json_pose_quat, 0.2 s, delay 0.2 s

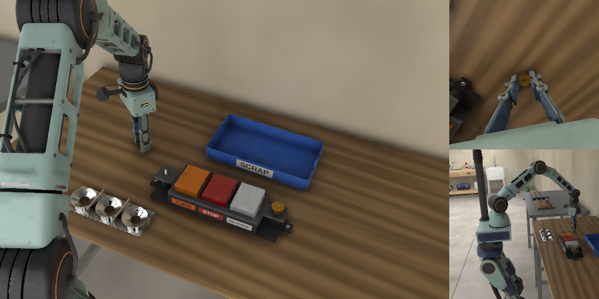R 584 183 883, 0 0 -100, 60 80 0, 26. Base. Camera -139 -317 1660, 69 25 -68, 38 -93 4
{"arm": {"position": [0.584, 0.183, 0.883], "rotation": [0.001, -0.315, -0.949, -0.002], "gripper": 0.026}, "base": [0.000, 0.000, 0.000]}

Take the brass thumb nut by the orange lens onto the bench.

{"arm": {"position": [0.584, 0.183, 0.882], "gripper": 0.037}}
